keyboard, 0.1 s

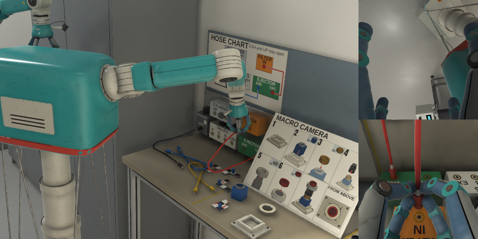R 260 672 1592, 16 98 13, 11 -15 98, 13, tips 0 -12 121, 11 0 121, 0 15 122, -14 0 123. L -520 407 1670, 1 100 0, 95 0 -32, 126, tips 0 73 123, 73 0 123, 0 -73 123, -73 0 123. Camera 835, 1 37 93, 100 -3 0

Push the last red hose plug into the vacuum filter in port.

R> d1 w1 x13
